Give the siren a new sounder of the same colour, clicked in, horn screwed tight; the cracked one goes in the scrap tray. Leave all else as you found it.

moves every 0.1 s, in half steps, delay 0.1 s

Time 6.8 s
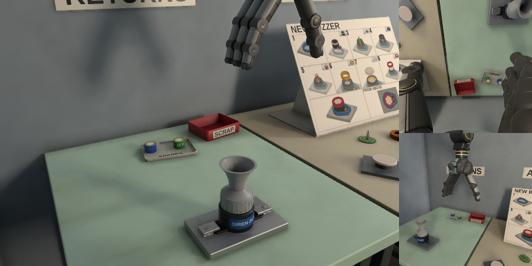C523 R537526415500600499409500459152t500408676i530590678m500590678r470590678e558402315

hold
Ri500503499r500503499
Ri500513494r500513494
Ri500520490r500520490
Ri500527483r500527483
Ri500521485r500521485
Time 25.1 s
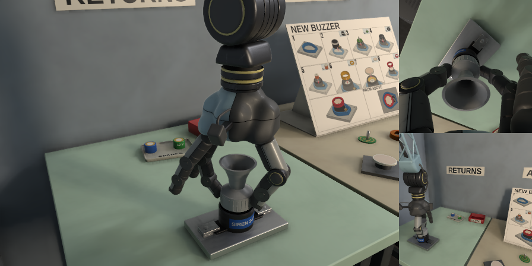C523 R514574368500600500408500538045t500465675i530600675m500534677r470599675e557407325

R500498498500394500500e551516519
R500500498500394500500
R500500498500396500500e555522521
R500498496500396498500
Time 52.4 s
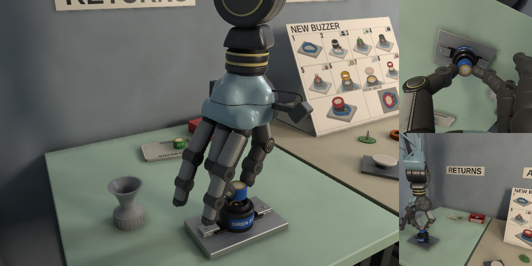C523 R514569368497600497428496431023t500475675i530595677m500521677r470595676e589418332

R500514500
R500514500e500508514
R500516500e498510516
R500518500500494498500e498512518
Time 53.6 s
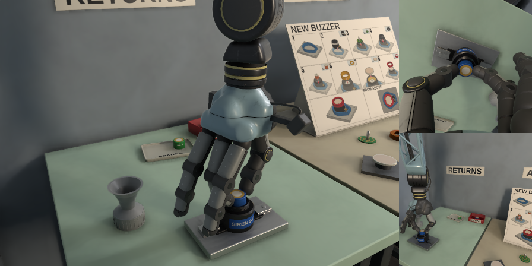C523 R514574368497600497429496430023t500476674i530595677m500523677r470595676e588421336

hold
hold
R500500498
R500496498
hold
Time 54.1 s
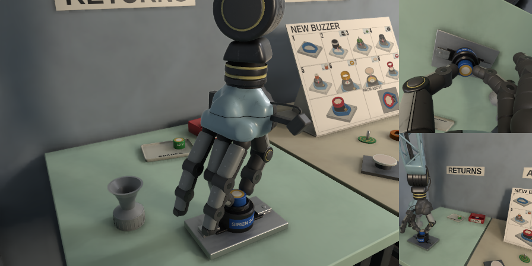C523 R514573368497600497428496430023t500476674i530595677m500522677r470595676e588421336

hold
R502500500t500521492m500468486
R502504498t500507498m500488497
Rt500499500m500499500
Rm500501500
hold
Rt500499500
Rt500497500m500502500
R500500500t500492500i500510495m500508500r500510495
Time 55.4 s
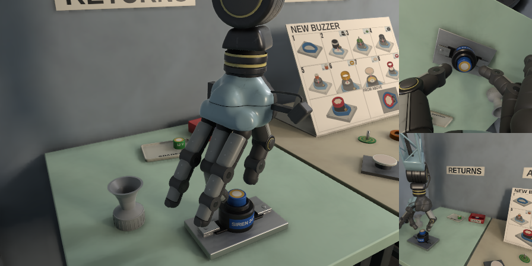C523 R513568368497600497431496427053t500460675i530613666m500537678r470612667e589419333

R400474511502448498500t500488500i500508494m500511500r500510492e472528559
R392490511502444498500t500492500m500508500
R386500511502444500500i500502498m500505500r500503497
R386500511502446500500
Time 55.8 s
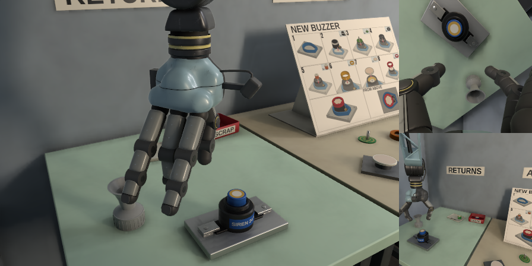C523 R492564370500600498464498407077t500449676i530623659m500549678r470623658e583424343

R398500511502450500500
R410500510504456500500i500503497e448542557
R430500508502464502500e461534543
R450500505502474502500e471522529
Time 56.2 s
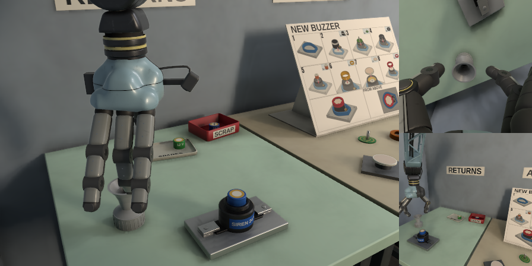C523 R472564372501600499498499400079t500448676i530622659m500550678r470624657e570433358

R474500503
R490500500502496502500
hold
R502498498500500500500
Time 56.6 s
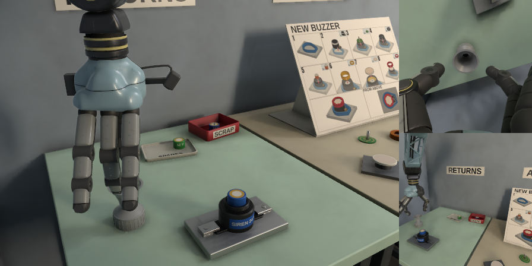C523 R467564373500600500507500400079t500448676i530622659m500550678r470624657e566436362

R500500500
hold
R500504500t500502500i500502498m500498500
R502522500t500505500m500495500
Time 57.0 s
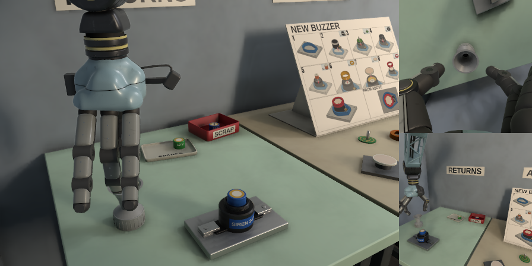C523 R467564373500600500507500400079t500448676i530622659m500550678r470624657e566436362

R504544500
R502566500t500505500i500503497m500495500
R502576500t500505500m500495500e479538533
R500572500t500505500m500495500e481538533
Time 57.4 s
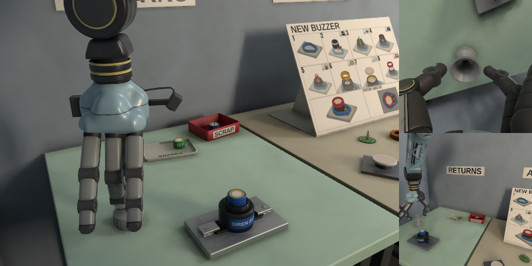C523 R467574373500600500507500400069t500453676i530621660m500545678r470624657e563439365

R500560500t500505500m500495500e483532524
R500540500t500505500m500495500
R500522500t500505500m500495500
R500508500t500505500m500495500
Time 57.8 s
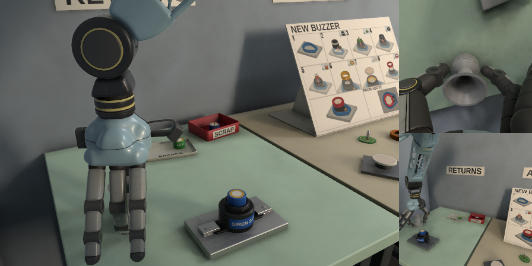C523 R467586373500600500507500400057t500458676i530621661m500539678r470624657e559446370

Rt500505500m500495500
Rt500505500m500495500
Rt500501500m500499500
Rt500511497i500502498m500482495r500497503
R500496500t500522494i500499501m500466488r500495504
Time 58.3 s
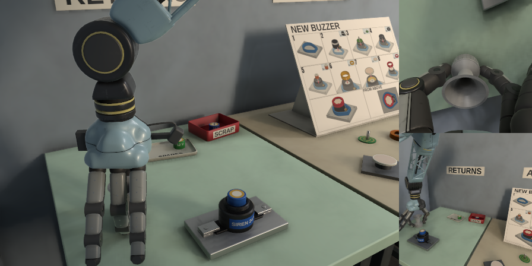C523 R467586373500600500507500400050t500462676i530621661m500535679r470624657e559447371

R500476500t500530490i500495504m500456481r500493506
R504450500500498500500i500493505r500492506
R518422498500482500500t500530490i500492506m500456481r500492506e547466469
R538412495500466500500i500492505r500492506e571468462
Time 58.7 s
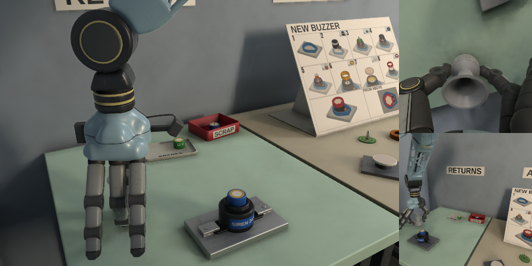C523 R467581373500600500508500400045t500464675i530615665m500533678r470617663e561444368

R566434494500458500500i500492505r500492505e589476462
R588464490500456500500i500493504r500492505e589474454
R602484489498456500500i500493504r500492505e593480450
R608492487500456498500i500493504r500492505e597492451
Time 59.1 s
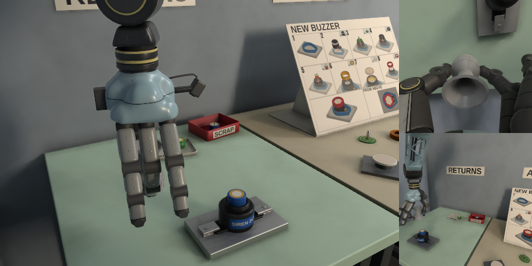C523 R480567372500600501535501406045t500464675i530606671m500533678r470608669e578437360

R608500489500456498500r500492504e593492448
R604502489500456500500i500496502r500493504e589496446
R594500490498460500500r500494503e591512454
R576500492498470498500e585530472
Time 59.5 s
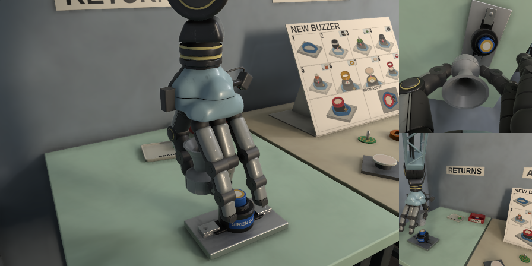C523 R502567369499600501564501423045t500464675i530599675m500533678r470598675e598435348

R552502497500480498500i500498501e560526482
R522500497500490498500
R506500498
hold
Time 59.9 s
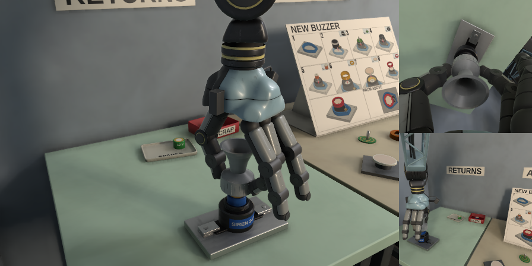C523 R514567368499600500575501434045t500464675i530597676m500533678r470595676e611440343

hold
R498512500
R498524500
R498526500
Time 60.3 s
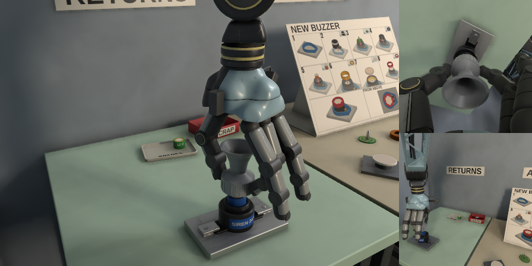C523 R514567368500600500575500434045t500464675i530597676m500533678r470595676e611440344

R500522500
R500518498
R500514500500506500500
R500508500500536500500
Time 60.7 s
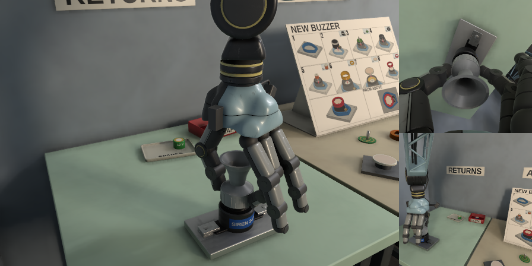C523 R514573368500600500575500434045t500464675i530597676m500533678r470595676e609442347

R500502500500570500500e474468487
R500502500500588500500
R500504500500592500500
R500502500500592500500e457456479
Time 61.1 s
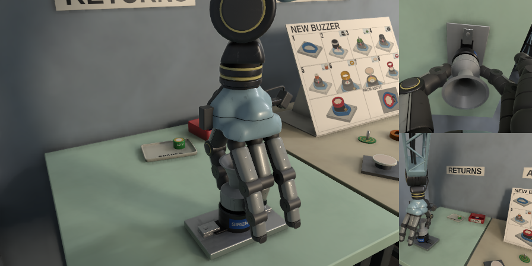C523 R513573368500600500542500409045t500464675i530597676m500533678r470595676e604436345

R502502500500594500500
R502502500500594500500e455458479
R500502500500596500500
R502502500500598500500
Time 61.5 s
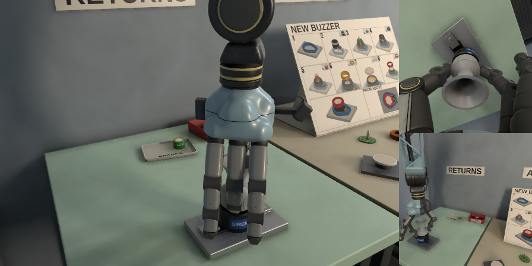C523 R513573368500600500476500403045t500464675i530597676m500533678r470595676e595427340

R502502498500600500500
R500502498500600500500e447464477
R500502498500600502500
R500502498500600502500
